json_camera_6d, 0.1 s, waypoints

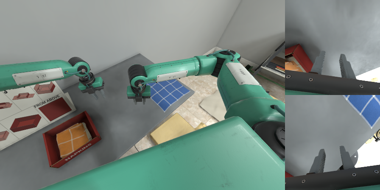R -14 40 627, 3 56 83, 100 -2 -2, 35. L -243 10 647, 17 64 75, 98 -20 -5, 35. Base. Head -19 53. Camera 1518, 0 -60 -80
{"right": {"position": [-0.014, 0.040, 0.627], "rotation": [-0.005, -0.829, 0.559, 1.000, -0.020, -0.021], "gripper": 0.035}, "left": {"position": [-0.243, 0.010, 0.647], "rotation": [-0.115, -0.743, 0.659, 0.979, -0.196, -0.050], "gripper": 0.035}, "base": [0.000, 0.000, 0.000], "head": [-0.330, 0.918]}

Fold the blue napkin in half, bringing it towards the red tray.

{"right": {"position": [0.051, -0.003, 0.672], "rotation": [0.165, -0.788, 0.593, 0.986, 0.127, -0.106], "gripper": 0.035}, "left": {"position": [-0.182, -0.008, 0.671], "rotation": [-0.019, -0.776, 0.631, 0.987, -0.117, -0.114], "gripper": 0.035}, "base": [0.000, 0.000, -0.001], "head": [-0.333, 0.919]}
